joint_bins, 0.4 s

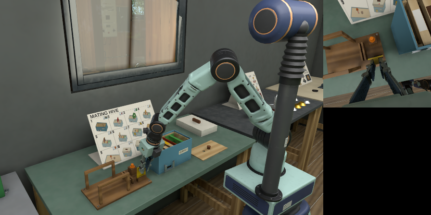R joints -74 34 -28 114 4 20 41, 405 363 90, 35 6 -93, 15 -99 0, 15. Torso joints 404. Base. Camera -487 840 760, 79 -51 -34, -53 -85 1

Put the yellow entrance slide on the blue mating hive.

119 95 113 158 115 129 126 14 128 128 128 128
